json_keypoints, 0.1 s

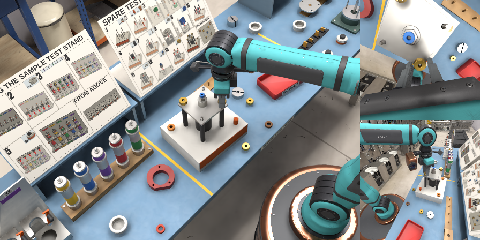R 496 37 208, 0 0 -100, 43 -90 0, 33. Camera 135 782 1216, 35 -49 -80, -86 -50 -7
{"arm": {"points": [495.5, 37.8, 327.9, 484.0, 61.4, 207.9, 507.1, 13.5, 208.0]}}

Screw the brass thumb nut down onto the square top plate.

{"arm": {"points": [495.5, 38.0, 327.9, 482.1, 64.1, 207.9, 508.7, 11.2, 208.0]}}
